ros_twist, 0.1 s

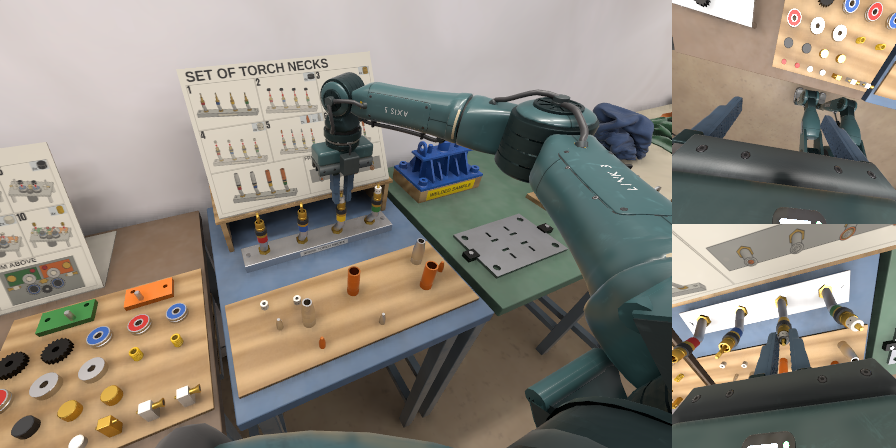R 578 -257 943, 0 0 -100, -2 -100 0, 15. L 314 364 1067, 0 0 -100, 0 -100 0, 110. Base. Head -24 41. Camera 106 -34 1315, 69 -31 -65, -41 -91 0

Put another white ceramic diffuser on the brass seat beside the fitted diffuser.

right_twist: {linear: {x: 0.000, y: 0.000, z: 0.005}, angular: {x: 0.00, y: 0.00, z: 0.00}}
right_gripper: {position: 0.029}
left_twist: {linear: {x: 0.000, y: 0.000, z: 0.000}, angular: {x: 0.00, y: 0.00, z: 0.00}}
left_gripper: {position: 0.110}
cmd_vel: {linear: {x: 0.000, y: 0.000}, angular: {z: 0.00}}
head: {pan: 0.00, tilt: 0.00}
